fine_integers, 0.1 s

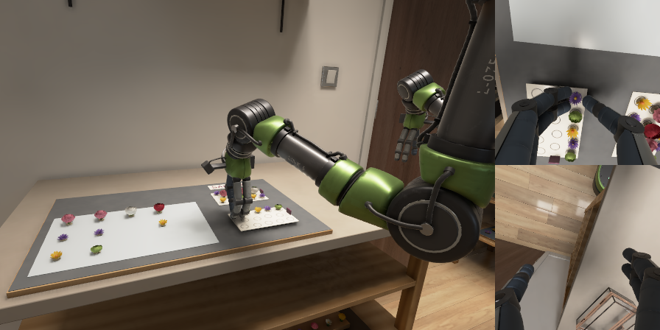R 559 -247 124, -1 0 -100, -42 91 0, 123, tips 0 -71 145, 12 70 146, -12 70 146. L 467 399 39, 0 0 -100, 100 5 0, 15, tips 0 15 146, 12 -16 147, -12 -16 147. Base. Camera -140 607 337, 90 -35 -28, -35 -94 4
55886,-24720,12352,6742,-30632,-39,12332,0,-7075,14537,1151,6966,14648,-1151,6966,14648,46697,39858,3917,21674,22731,1,1453,0,1537,14573,1152,-1631,14704,-1152,-1620,14698,0,0,0

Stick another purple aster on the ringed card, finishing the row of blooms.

55884,-24716,12356,6744,-30638,-47,12418,0,-7102,14528,1152,7042,14670,-1151,7042,14670,46685,39858,3840,21673,22729,-10,2158,0,1937,14573,1151,-2131,14704,-1151,-2020,14698,-4,4,1
